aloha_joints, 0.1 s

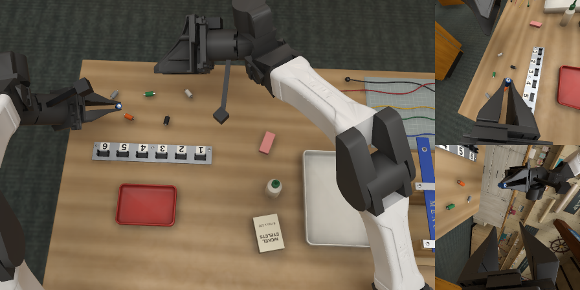R joints 25 44 71 -7 37 46, 525 87 172, 18 97 -18, -45 25 86, 46. L joints -6 24 95 46 42 82, 480 190 128, 25 -72 -65, -94 -1 -35, 10. Camera 80 35 889, 37 -5 -93, -10 -100 1
[-0.109, 0.417, 1.656, 0.809, 0.739, 1.439, 0.13, 0.434, 0.764, 1.242, -0.124, 0.644, 0.810, 0.61]

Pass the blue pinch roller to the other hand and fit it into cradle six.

[-0.078, 0.420, 1.619, 0.893, 0.875, 1.443, 0.00, 0.408, 0.749, 1.217, 0.008, 0.710, 0.762, 0.61]
